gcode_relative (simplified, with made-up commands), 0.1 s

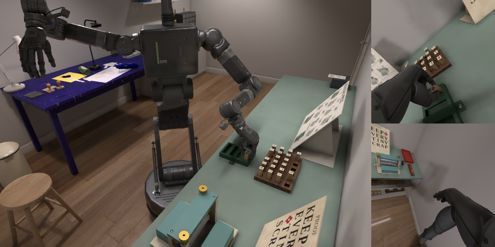R 394 -463 480, 0 0 -100, 100 0 0, 96, tips 15 -12 123, 21 106 124, 4 106 125, -13 107 122, -28 104 102. L 480 286 57, -2 0 -100, -65 -76 1, 7, tips 15 -31 124, 16 -62 125, 7 -45 63, -10 -43 56, -22 -42 51. Base. Camera 1251 -74 722, -85 10 -52, 13 99 -3

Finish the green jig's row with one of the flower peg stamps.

T2 G91 G1 X0.1 Y0.1 Z4.8 A0.0 B0.0 C0.0 S8.0
T2 M100 (middle) 0.0 0.0 1.0
T2 M100 (little) -0.4 -0.2 0.9
